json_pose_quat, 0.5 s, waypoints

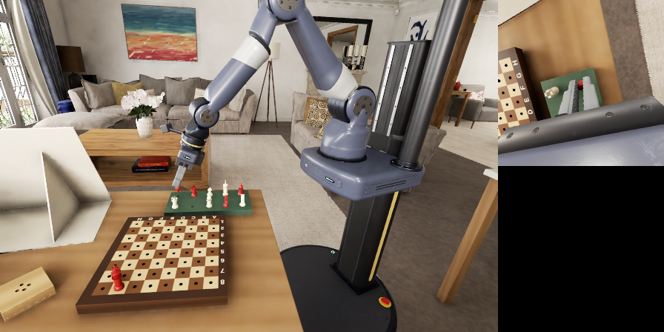R 603 -86 848, 37 -11 -92, -29 -96 0, 11. Base. Camera 683 601 1182, -38 -84 -39, -92 40 4
{"arm": {"position": [0.603, -0.086, 0.848], "rotation": [0.030, 0.970, -0.143, 0.193], "gripper": 0.011}, "base": [0.000, 0.000, 0.000]}

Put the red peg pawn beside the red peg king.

{"arm": {"position": [0.626, -0.049, 0.875], "rotation": [0.020, 0.975, -0.102, 0.197], "gripper": 0.000}}
